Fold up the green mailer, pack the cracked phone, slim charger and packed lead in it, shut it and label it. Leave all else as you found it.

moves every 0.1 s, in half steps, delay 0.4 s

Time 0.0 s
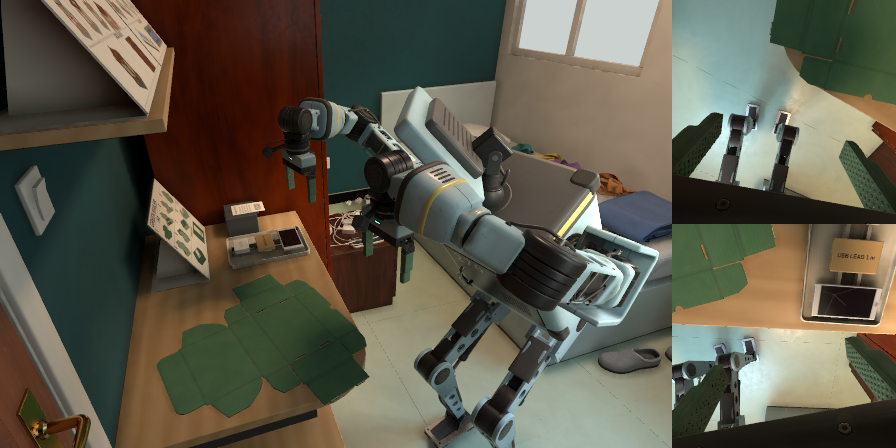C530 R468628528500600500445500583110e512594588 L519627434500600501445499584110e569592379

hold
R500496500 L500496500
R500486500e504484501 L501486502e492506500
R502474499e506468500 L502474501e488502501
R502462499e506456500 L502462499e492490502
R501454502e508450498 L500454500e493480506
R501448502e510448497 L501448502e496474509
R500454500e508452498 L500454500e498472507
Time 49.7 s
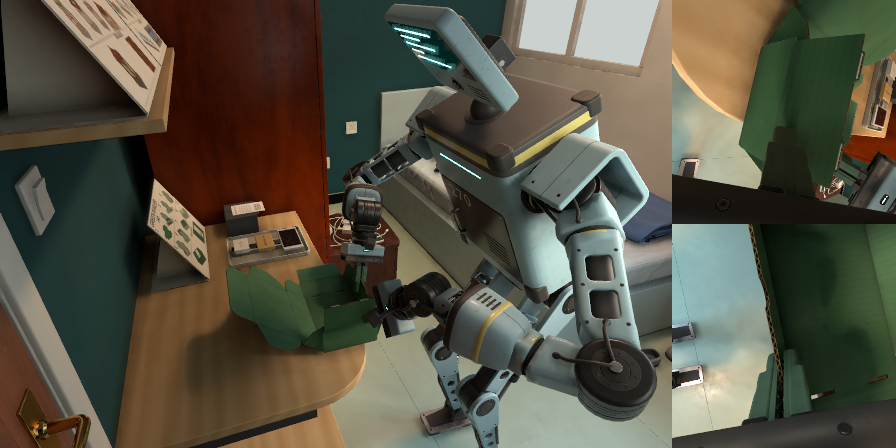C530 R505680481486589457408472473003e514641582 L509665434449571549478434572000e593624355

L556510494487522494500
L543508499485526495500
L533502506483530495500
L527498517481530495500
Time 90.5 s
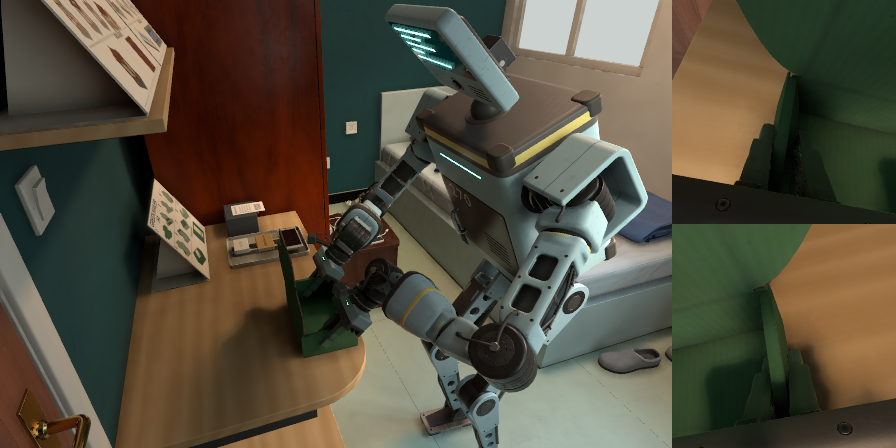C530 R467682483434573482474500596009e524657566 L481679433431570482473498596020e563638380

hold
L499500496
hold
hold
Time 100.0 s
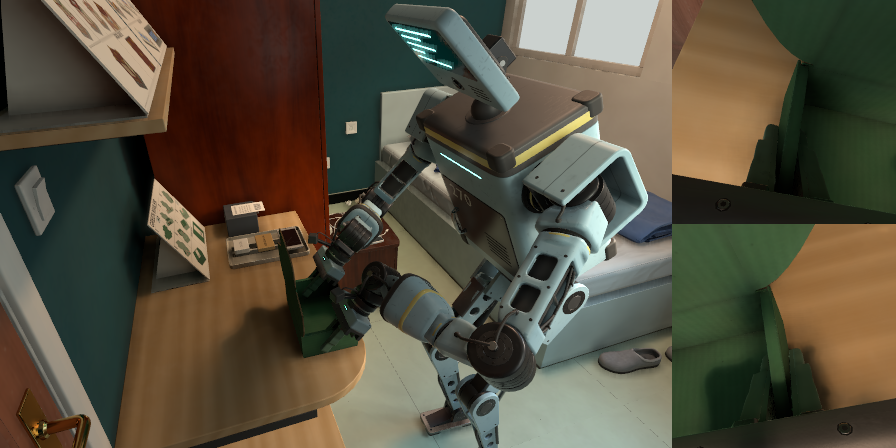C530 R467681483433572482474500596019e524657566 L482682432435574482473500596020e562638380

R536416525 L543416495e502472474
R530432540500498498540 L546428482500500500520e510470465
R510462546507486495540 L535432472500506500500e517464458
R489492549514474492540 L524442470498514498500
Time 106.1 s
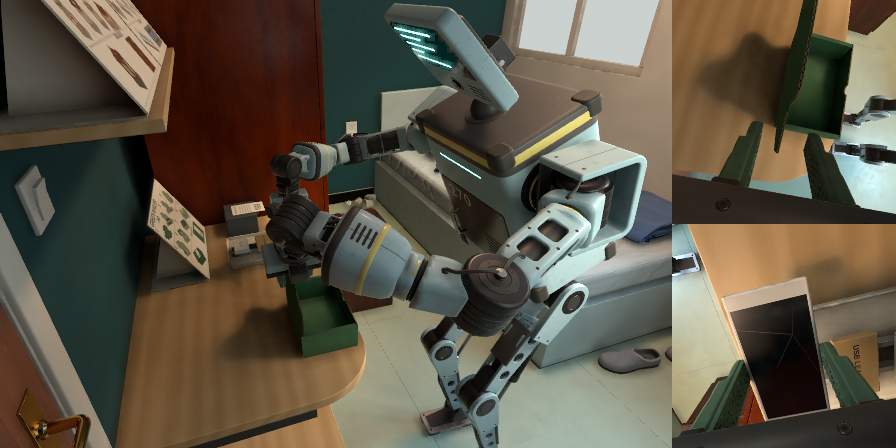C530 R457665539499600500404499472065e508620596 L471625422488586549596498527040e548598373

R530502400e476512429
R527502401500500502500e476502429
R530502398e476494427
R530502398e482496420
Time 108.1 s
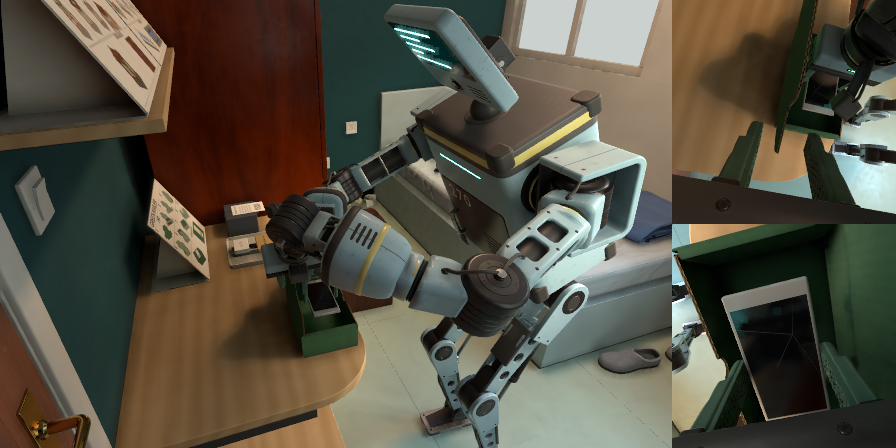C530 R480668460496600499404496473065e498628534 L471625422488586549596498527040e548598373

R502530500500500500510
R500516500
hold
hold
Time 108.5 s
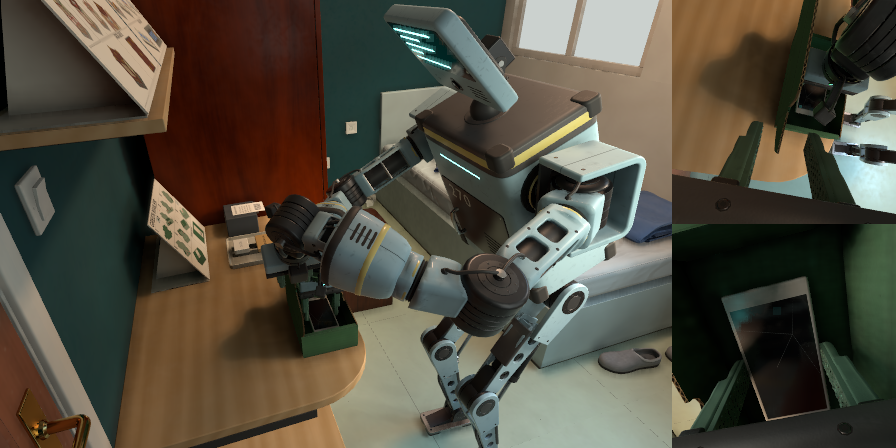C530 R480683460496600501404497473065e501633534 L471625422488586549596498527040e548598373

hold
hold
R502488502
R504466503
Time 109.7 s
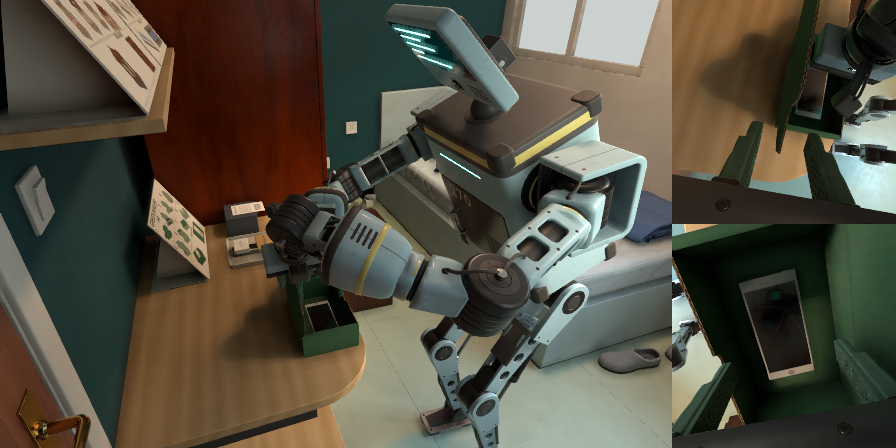C530 R481666463495600500404496474091e497627536 L471625422488586549596498527040e548598373

R478500577493534503500
R478500579491534503500
R478500581491534503500
R478500577493534503500
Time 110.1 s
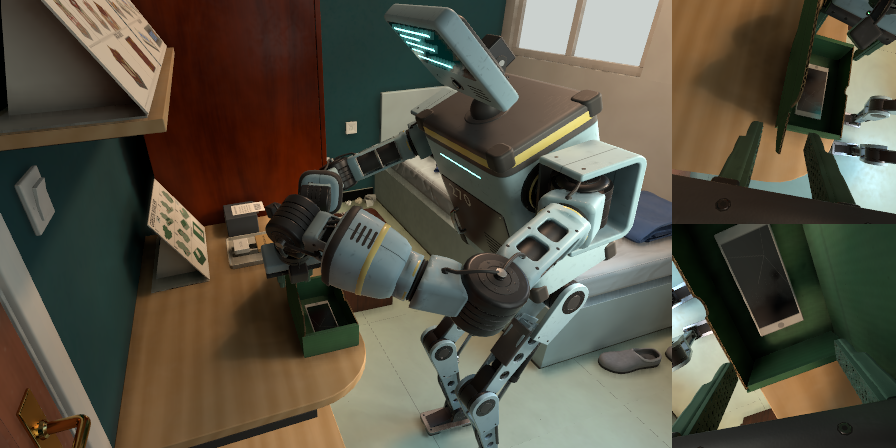C530 R477662479494600497401494490091e495624552 L471625422488586549596498527040e548598373

R476500577493536505500
R472500576493534505500
R465500575491534503500
R457502572491534503500
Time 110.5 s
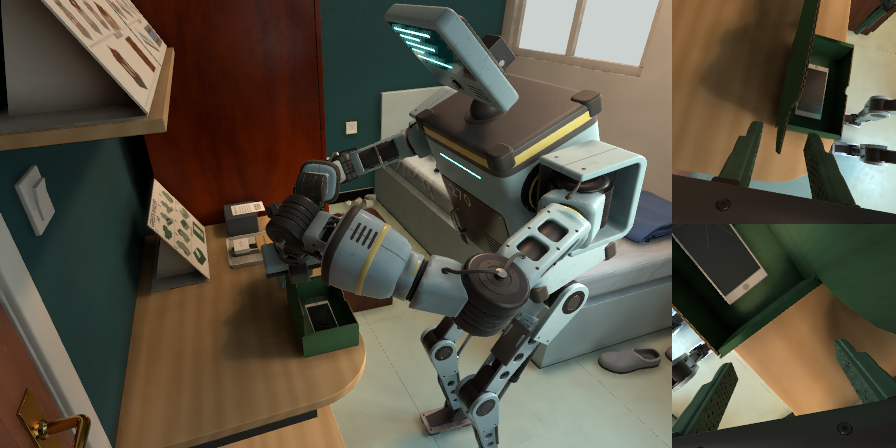C530 R472662497490599493402491517091e498625570 L471625422488586549596498527040e548598373

R450504564493534505500e518486546
R443504559493534505500
R434504551491534505500
R431506549491534505500e509506508
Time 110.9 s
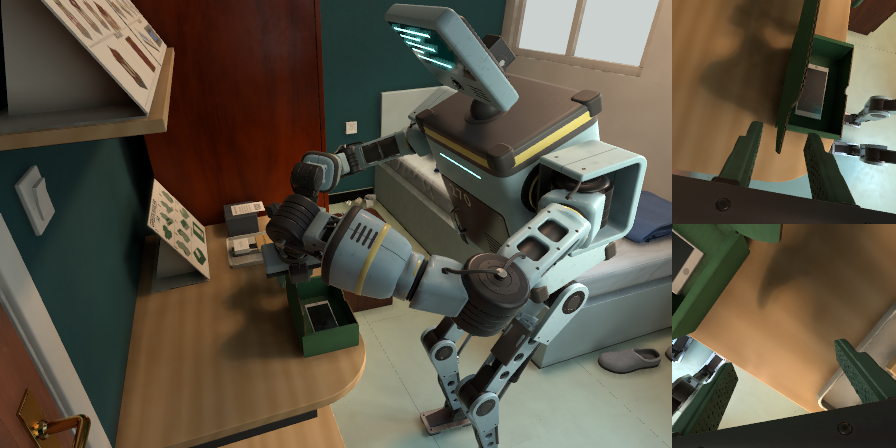C530 R465662513485598490410491542091e504625585 L471625422488586549596498527040e548598373

R429506546493534505500
R431506545493534503500
R429504545491536505500
R429504545491534505500
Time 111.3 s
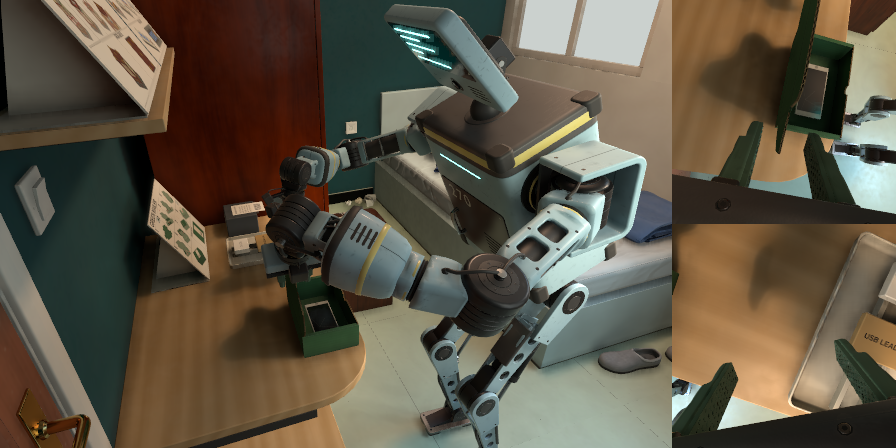C530 R451663525479597489424491565091e507623593 L471625422488586549596498527040e548598373

R429506545493534505500
R429506546493536505500
R431506545493534505500
R434504541493532505500
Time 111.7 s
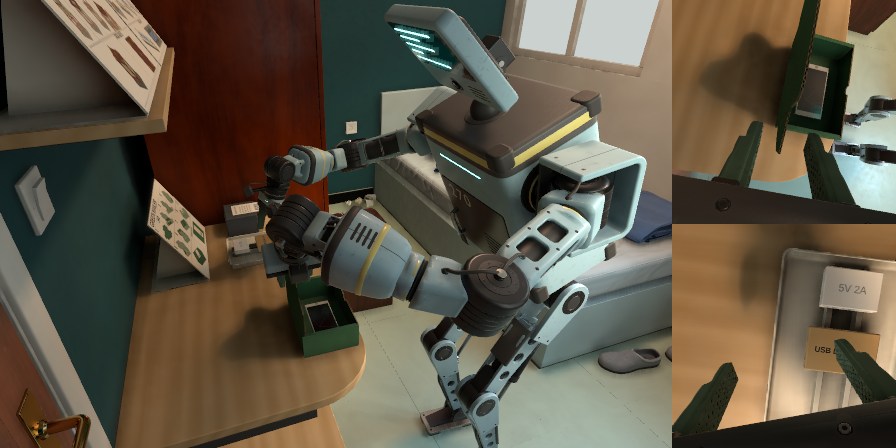C530 R436664535474596488444495583091e507623592 L471625422488586549596498527040e548598373

R459502525495520503500
hold
hold
hold
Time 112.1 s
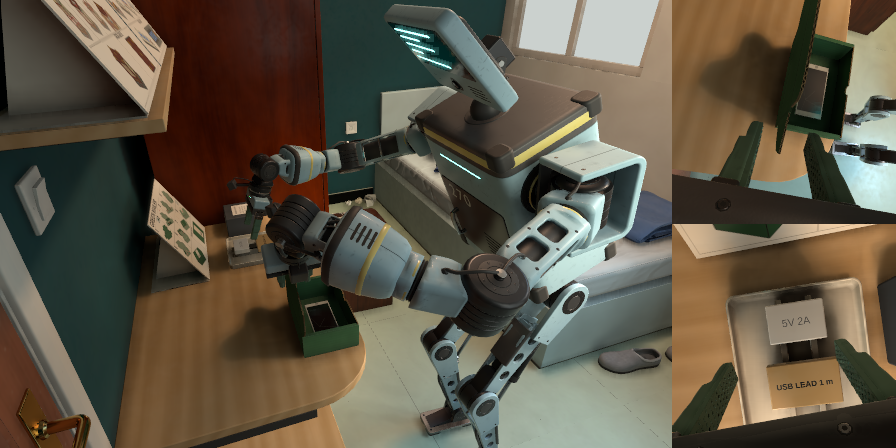C530 R420665545469594490467499595091e505623589 L471625422488586549596498527040e548598373

hold
hold
R487532496
R477560492500498500500
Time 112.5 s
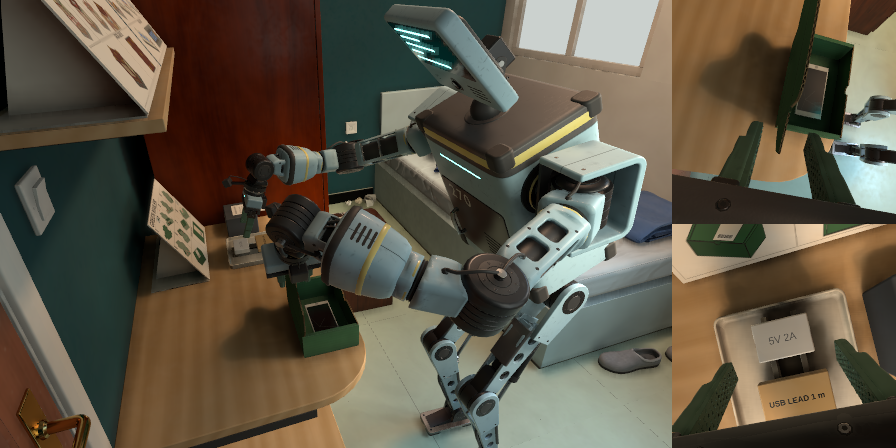C530 R417665547467594491473500596091e503623586 L471625422488586549596498527040e548598373

R477564490
R481548495
R487536496
R490528498
R494516499
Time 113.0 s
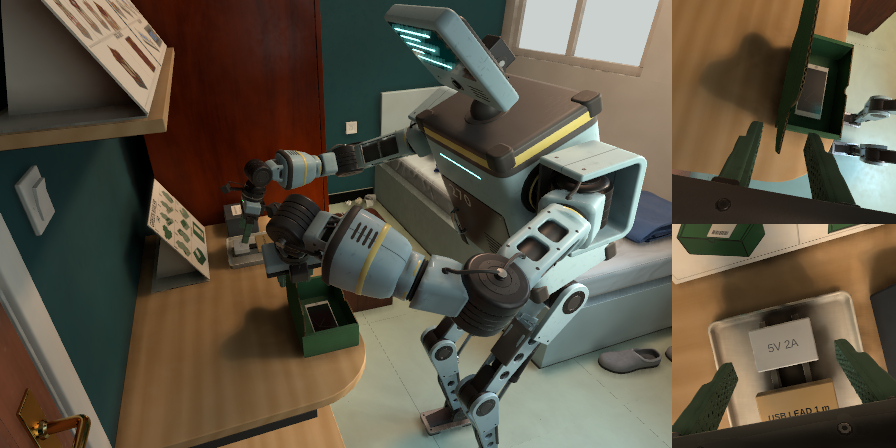C530 R414672546467594491472500596091e503625583 L471625422488586549596498527040e548598373

hold
hold
R502500500500500500460
R502500500500500500460
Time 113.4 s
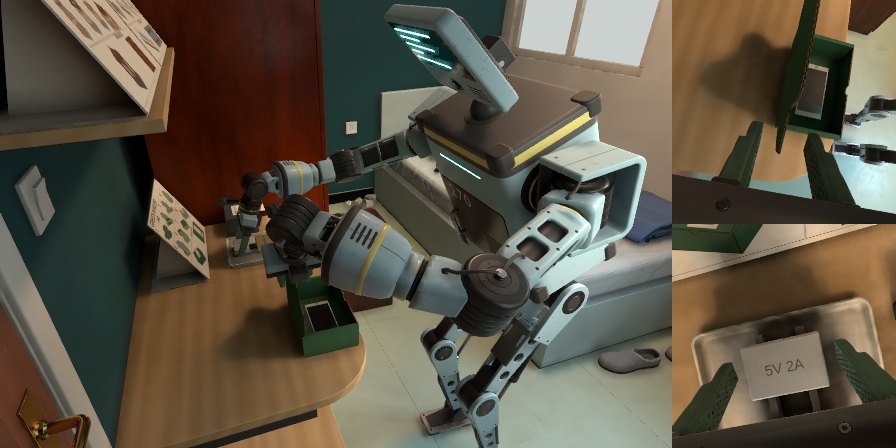C530 R411680545467594491472500596091e501627577 L471625422488586549596498527040e548598373

R500500500500500500460
R500500500500500500460
R500500500500500500490
R500500500500500500490
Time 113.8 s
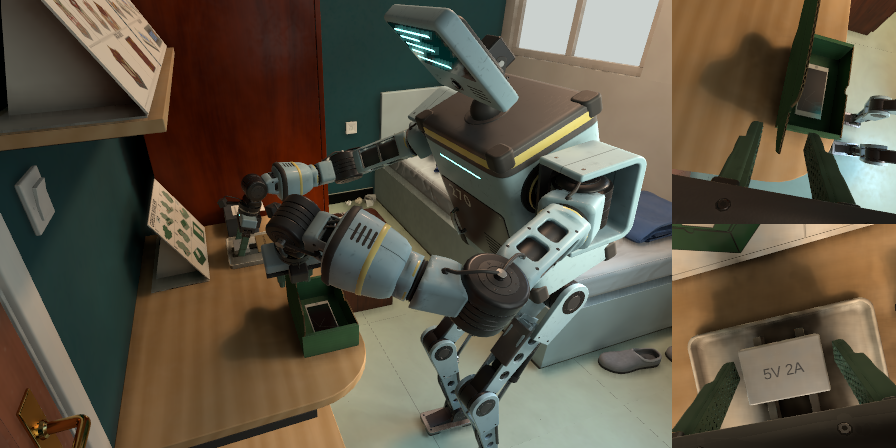C530 R411681545467594491472500596080e501627577 L471625422488586549596498527040e548598373

R500500500500500500490
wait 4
R500458498
R505418495
R525412484e502472535
R552434470e513486541
R572462462
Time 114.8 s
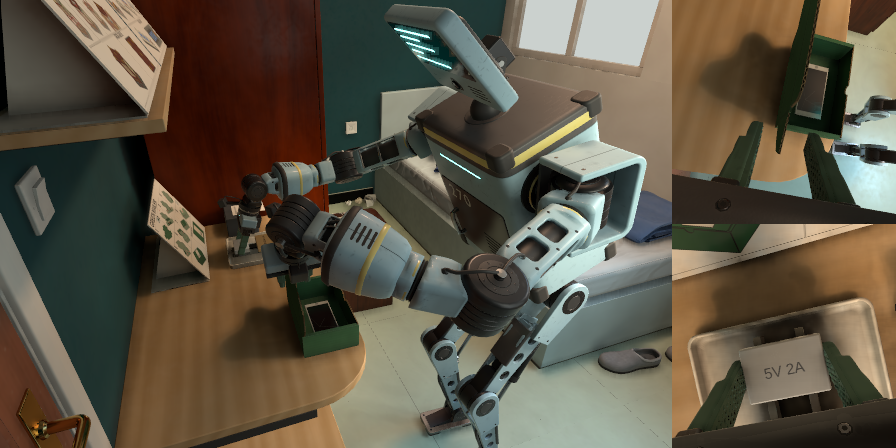C530 R411681545467594491472500596069e501627577 L471625422488586549596498527040e548598373

R583484454
R588498450
R588498450
R588500448
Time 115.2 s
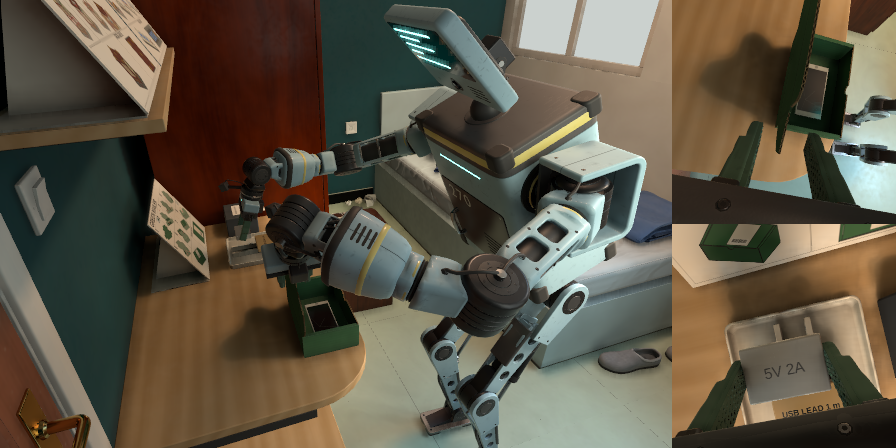C530 R417665541467594491472499596069e502623584 L471625422488586549596498527040e548599373

R588500448498502500500
R586502448
R583502445
R578502434500500498500e496518475
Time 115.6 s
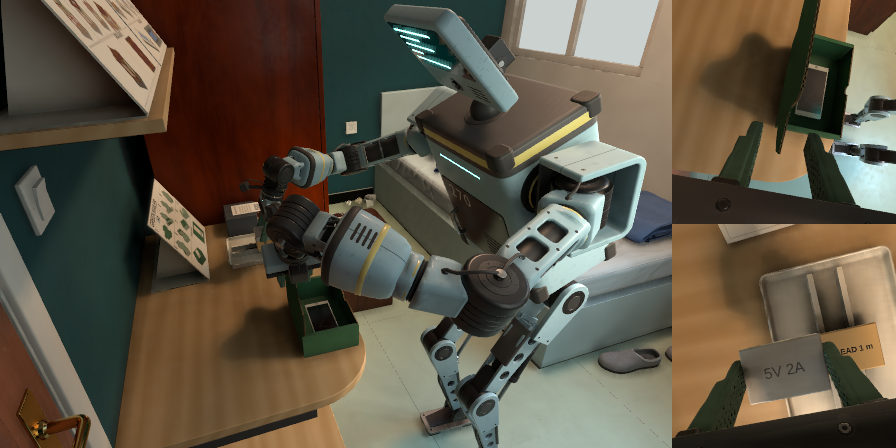C530 R438662530467594491472499596069e508627591 L471625422488586549596498527040e548598373

R568502425
R551504418
R540506410
R535506407
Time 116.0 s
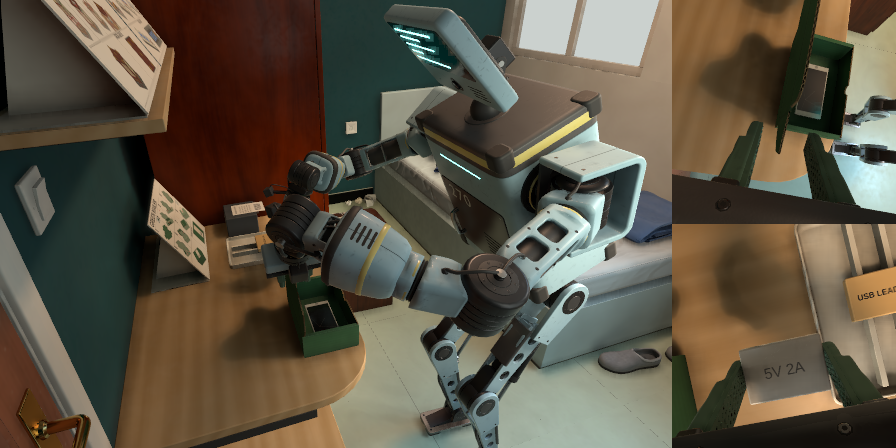C530 R454663520466594491473500596069e510630590 L471625422488586549596498527040e548598373

R531508404
R527508405
R527506401e487508410
R527508403e491504413
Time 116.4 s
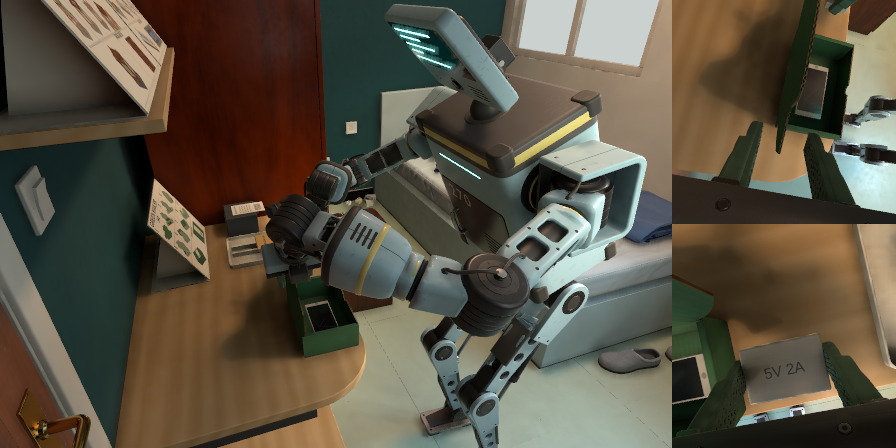C530 R467664503467594491473500596069e507635578 L471625422488586549596498527040e548598373

R526506409e498502416
R517504446
hold
R500500500
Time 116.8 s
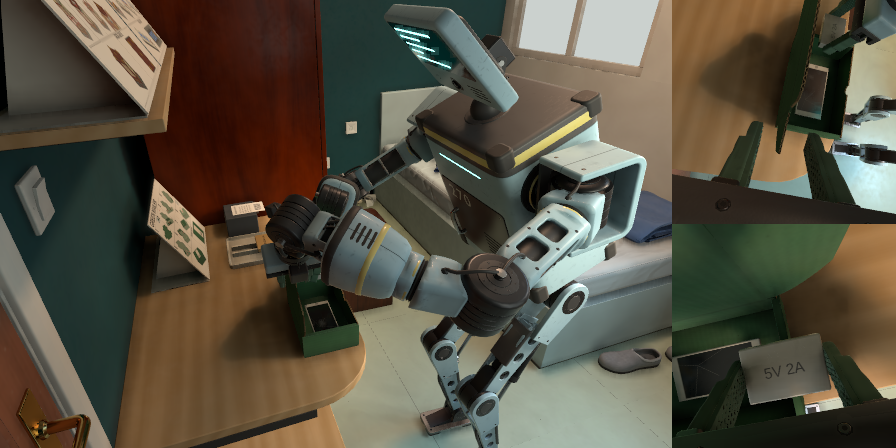C530 R473665482467594491473500596069e504639558 L471625422488586549596498527040e548598373

hold
R500506500
R500538502500500502500
R501570504499500504500
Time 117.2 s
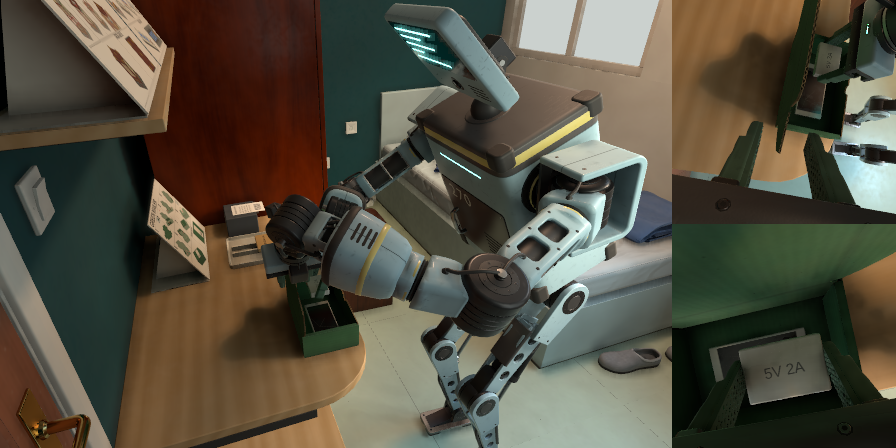C530 R477666469467594491473499596069e504639547 L471625422488586549596498527040e548598373

R502572502
R502556500
R500538500500500502500
R500528502500500502510
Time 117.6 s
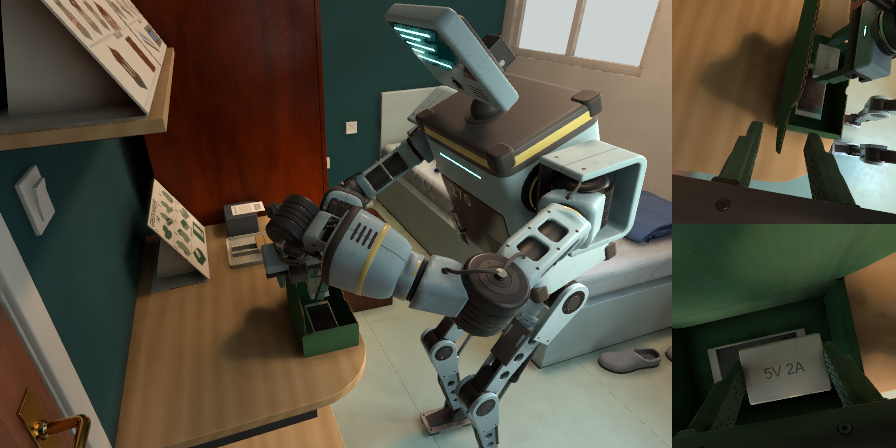C530 R477670469466594491473500596069e505641547 L471625422488586549596498527040e548598373

R500514502
hold
hold
hold
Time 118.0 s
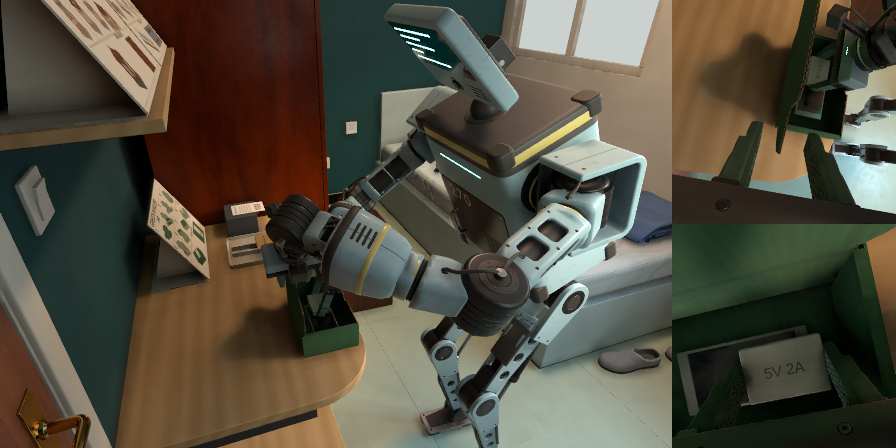C530 R477682469465593491473499596069e509645549 L471625422488586549596498527040e548598373

hold
R502488500
R502464500e485484495
R500430498e475472492
R501412504500500498492
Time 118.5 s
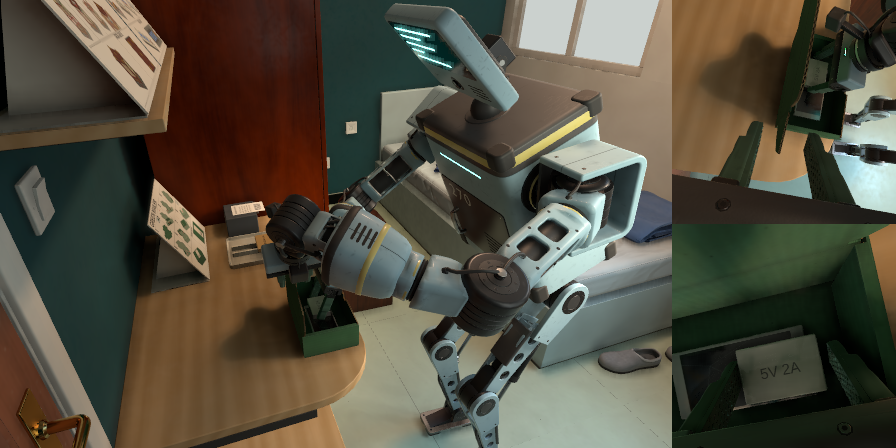C530 R477683470464593490473500596079e509646550 L471625422488586549596498527040e548598373

R495410519
R485426538502498500500
R482456556504488499500
R482482566507476497500
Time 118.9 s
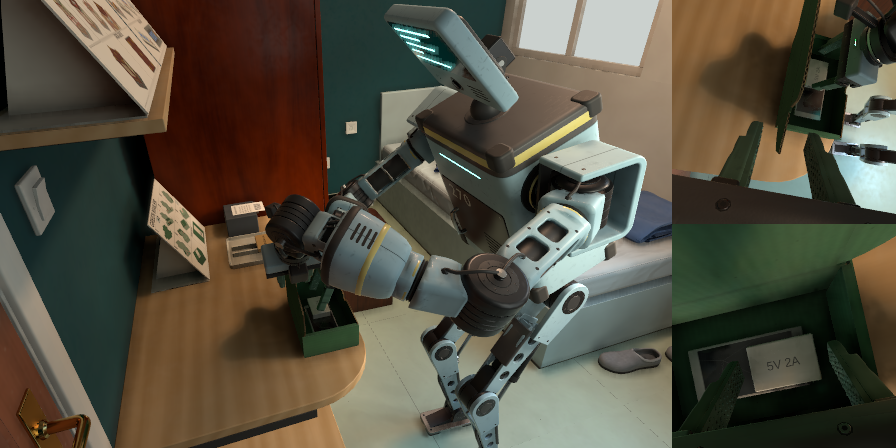C530 R477673470464593490473500596078e507643549 L471625422488586549596498527040e548598373

R484496568507468495500
R484500566507466495500
R484500566507466495500
R484500568509466495500
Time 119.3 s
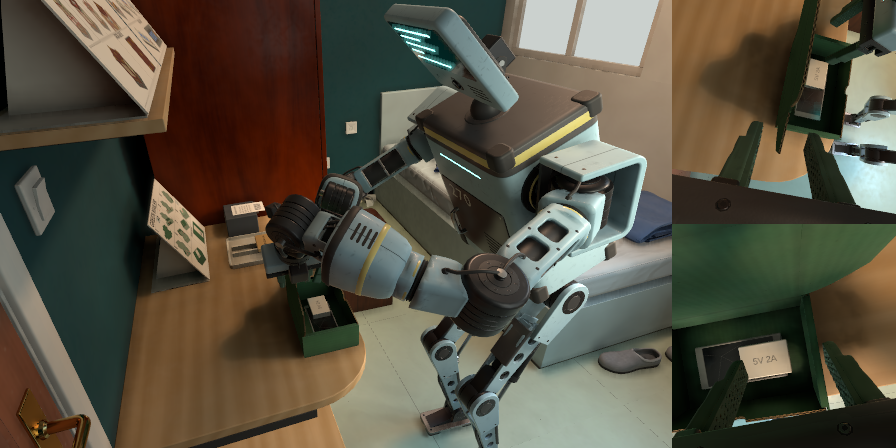C530 R474660479466593490467498594071e503637554 L471625422488586549596498527040e548598373

R486500569509466495500e506470568
R484500566507466495500
R480500566509466495500
R478502565509466495500
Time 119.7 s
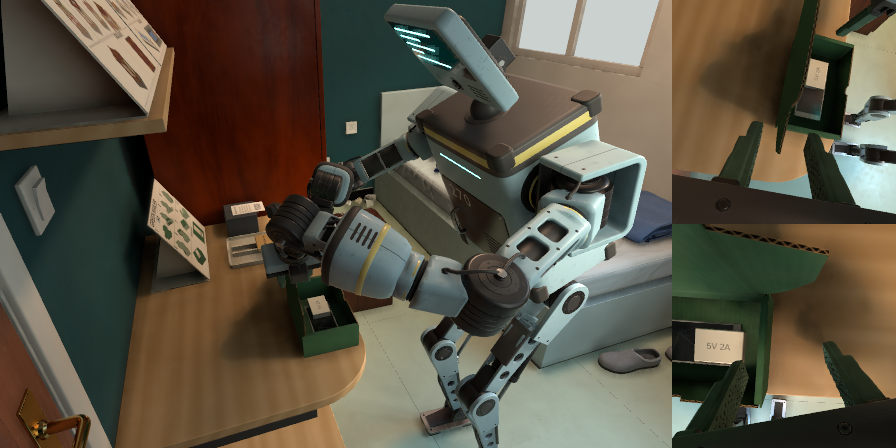C530 R471660494472595487444495582071e503634570 L471625422488586549596498527040e548598373

R473504564507466495500
R469504562507468495500
R465504559509468495500
R460506556509466495500
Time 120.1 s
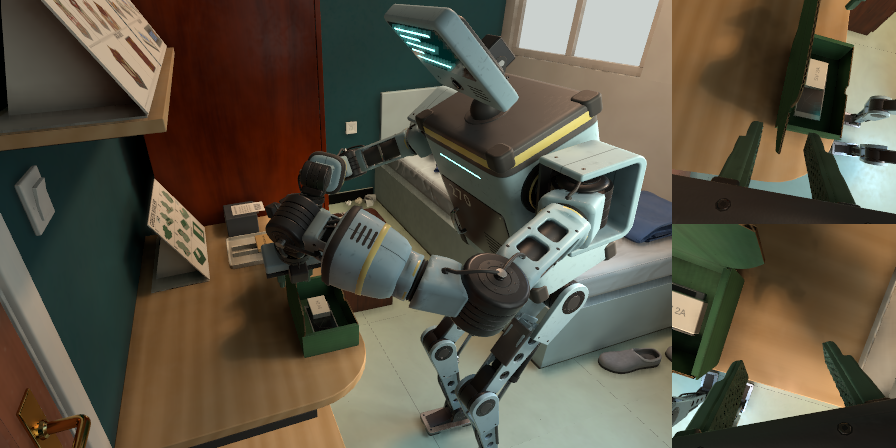C530 R467660508479597487424492564071e505628584 L471625422488586549596498527040e548598373

R456508553509466495500
R455508551509466495500
R453508549509466495500
R451508548509466497500
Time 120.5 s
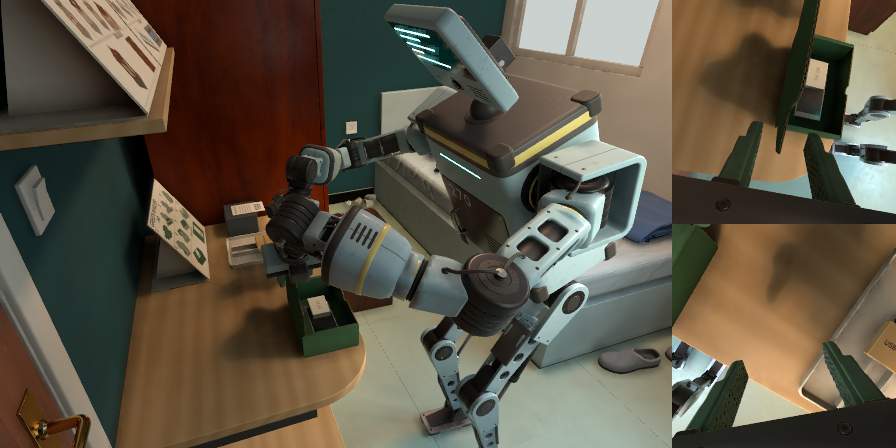C530 R460661522486598488410492543071e507623592 L471625422488586549596498527040e548598373

R451510550509464495500
R453508551509466495500
R453508549507466497500
R451508548507466497500
